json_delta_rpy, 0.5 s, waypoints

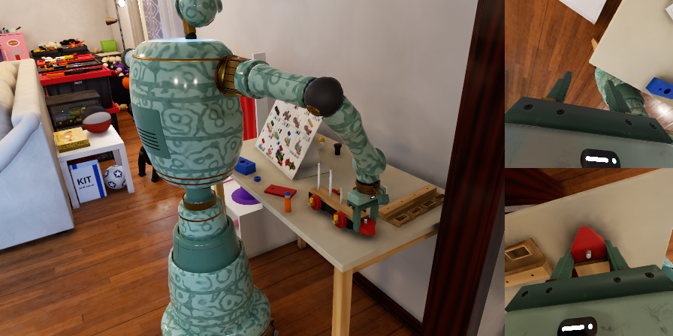R 205 -584 33, 0 0 -100, -96 27 0, 55. L 318 373 181, 0 0 -100, 1 -100 0, 62. Base. Camera -696 -1092 711, 60 67 -43, 72 -69 -6

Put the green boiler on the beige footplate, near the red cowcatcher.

{"right": {"position": {"x": -0.1, "y": 0.9, "z": 21.0}, "rotation": {"roll": -0.1, "pitch": 0.1, "yaw": 0.0}, "grip": 0.62}, "left": {"position": {"x": 0.2, "y": 12.6, "z": 18.2}, "rotation": {"roll": 0.0, "pitch": 0.0, "yaw": 0.5}, "grip": 0.65}, "base": {"forward": 0.0, "left": 0.1, "turn_left": 0.0}}
